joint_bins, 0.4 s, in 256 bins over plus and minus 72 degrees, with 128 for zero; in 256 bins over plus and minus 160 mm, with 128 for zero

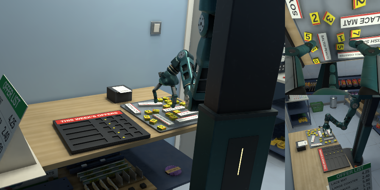R joints 9 10 120 43 -113 126, 418 14 882, 0 0 -100, -38 -92 0, 100, tips 0 -58 152, 51 29 152, -50 29 153. Torso joints 667. Base. Camera -851 582 1377, 90 -31 -32, -31 -95 5

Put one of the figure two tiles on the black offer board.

128 128 128 128 128 128 172 128 128 128 128 128 128 128 128 128 128 128 128 146
